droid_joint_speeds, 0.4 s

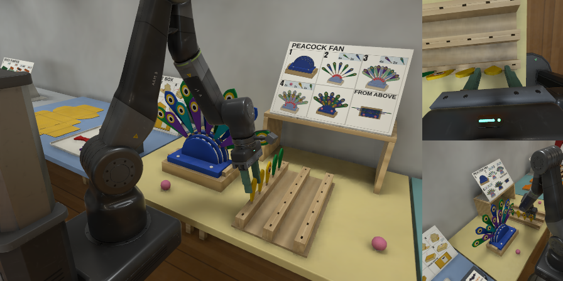R joints 22 29 118 -31 30 94, 360 -245 110, 0 -28 -96, -100 0 0, 54. Torso joints 418. Base. Camera -319 -504 557, 79 47 -40, 53 -85 3

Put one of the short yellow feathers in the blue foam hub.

[0.00, 0.00, 0.00, 0.01, 0.01, -0.01, 0.55, 0.000, 0.000, 0.000, 0.000]
